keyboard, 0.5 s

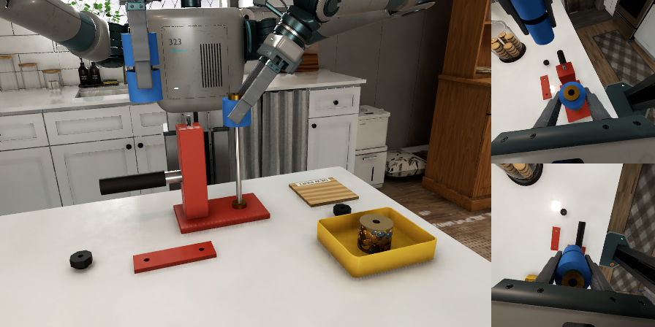R -176 90 660, 0 100 0, -30 0 95, 56. L -25 170 738, -61 79 -8, -13 0 99, 54. Base. Camera 388, -1 35 94, 100 2 0

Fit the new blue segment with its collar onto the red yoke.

R> x10 L> a1 f34 x10
